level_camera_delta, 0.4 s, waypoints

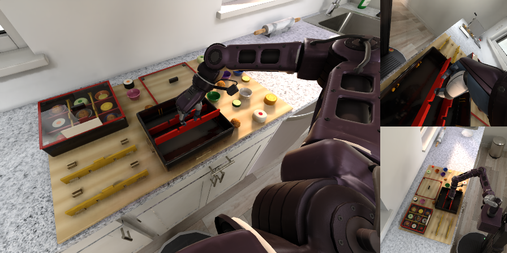R -3 408 345, 0 100 1, -85 1 -53, 15, tips 13 20 105, 12 58 105, 5 38 53, -8 35 48, -17 32 45. Base. Camera 1420, 0 79 62, 100 0 0

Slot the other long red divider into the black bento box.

R500512500499500501486t501512497i501489497m500500500r500499500l501500500 B500500500
